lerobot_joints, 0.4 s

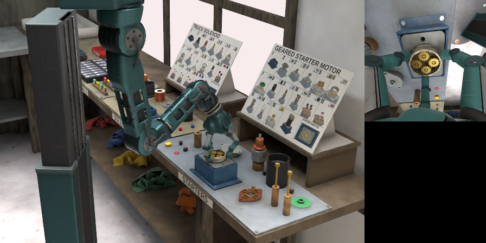R joints -46 3 116 -29 -91 -138, 355 214 92, -1 1 -100, -100 6 1, 67, tips 0 -41 149, 36 21 150, -37 22 151. Torso joints 788. Base. Camera 340 -1473 951, -6 91 -40, 100 6 0
{"j1.pos": -46.2, "j2.pos": 3.3, "j3.pos": 116.2, "j4.pos": -28.6, "j5.pos": -91.3, "j6.pos": -138.0, "grip.pos": 45, "thumb_x.pos": 0.0, "thumb_y.pos": -40.7, "thumb_z.pos": 148.7, "index_x.pos": 35.6, "index_y.pos": 20.5, "index_z.pos": 149.8, "middle_x.pos": -37.3, "middle_y.pos": 21.5, "middle_z.pos": 151.5, "t1.pos": 787.5, "forward.pos": 0.0, "left.pos": 0.0, "turn_left.pos": 0.0}

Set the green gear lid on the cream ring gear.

{"j1.pos": -46.2, "j2.pos": 5.0, "j3.pos": 119.8, "j4.pos": -28.8, "j5.pos": -95.8, "j6.pos": -140.4, "grip.pos": 50, "thumb_x.pos": 0.0, "thumb_y.pos": -45.5, "thumb_z.pos": 152.5, "index_x.pos": 39.1, "index_y.pos": 22.6, "index_z.pos": 152.2, "middle_x.pos": -39.3, "middle_y.pos": 22.5, "middle_z.pos": 152.4, "t1.pos": 787.5, "forward.pos": 0.1, "left.pos": 0.0, "turn_left.pos": 0.0}
